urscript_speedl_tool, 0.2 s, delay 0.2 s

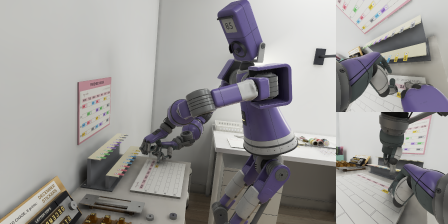R -8 493 1149, -32 72 -62, -86 -49 -13, 0, tips 21 44 80, 17 47 124, 6 43 74, -10 40 66. L -51 456 1124, -4 100 -4, 88 6 47, 10, tips 17 -30 106, 18 -65 108, 7 -44 74, -10 -40 66. Base. Camera 519, 2 21 98, 100 -8 0

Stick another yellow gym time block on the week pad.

speedl(in_tool([0.119, -0.048, 0.020, 0.00, 0.00, 0.00]), a=5) # right
rq_move(255) # right
set_thumb([0.000, 0.000, 0.000]) # right
set_index([0.000, 0.000, 0.000]) # right
set_middle([0.000, 0.000, 0.000]) # right
set_ring([0.000, 0.000, 0.000]) # right
speedl(in_tool([0.112, -0.004, 0.008, -0.02, -0.07, -1.45]), a=5) # left
rq_move(228) # left
set_thumb([0.000, 0.000, 0.000]) # left
set_index([0.000, 0.000, 0.000]) # left
set_middle([0.000, 0.000, 0.000]) # left
set_ring([0.000, 0.000, 0.000]) # left
set_base([0.000, 0.000, 0.00])
